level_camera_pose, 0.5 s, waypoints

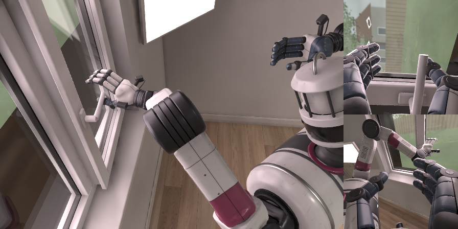R 300 457 644, -93 7 -37, -36 10 93, 47, tips 0 -33 145, 23 31 147, 0 31 147, -23 31 147. L -270 580 692, -94 1 35, 1 100 0, 79, tips 0 51 145, 23 -46 147, 0 -46 147, -23 -46 147. Camera 1986, -3 72 70, 100 4 0
R575614411407507463464510593047t500500500i500500500m500500500r500500500 L433645423406501535501600500079t500500500i500500500m500500500r500500500

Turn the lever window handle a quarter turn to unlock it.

R564613416407504463465525590047 L450647426401500516500600500048t500468496
